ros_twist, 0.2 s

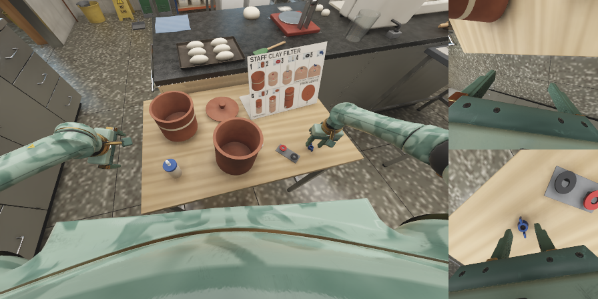R 437 -458 35, -1 0 -100, 21 98 0, 46. L 406 377 147, 39 14 -91, -92 15 -37, 110. Base. Camera 103 -5 649, 48 -3 -88, -7 -100 0

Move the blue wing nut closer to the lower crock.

right_twist: {linear: {x: -0.002, y: 0.000, z: -0.074}, angular: {x: 0.00, y: 0.00, z: 0.00}}
right_gripper: {position: 0.046}
left_twist: {linear: {x: 0.000, y: 0.000, z: 0.000}, angular: {x: 0.00, y: 0.00, z: 0.00}}
left_gripper: {position: 0.110}
cmd_vel: {linear: {x: 0.000, y: 0.000}, angular: {z: 0.00}}
